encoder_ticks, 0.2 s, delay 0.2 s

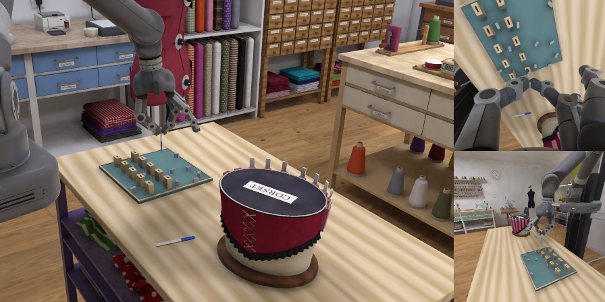R joints -61 45 -50 105 27 52 7, 583 193 964, 11 -5 -99, 87 -48 12, 0, tips 0 -11 175, 30 95 176, 0 9 177, -30 95 176. Torso joints 820. Base. Camera -201 -898 1520, 63 65 -42, 73 -68 4
1360,2555,1484,3247,2357,2638,2127,0,0,-11,175,30,95,176,0,9,177,-30,95,176,820,0,0,2048

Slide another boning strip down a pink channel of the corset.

1356,2514,1389,3322,2335,2642,2215,0,0,10,164,30,95,177,0,-23,158,-30,95,176,820,0,0,2048
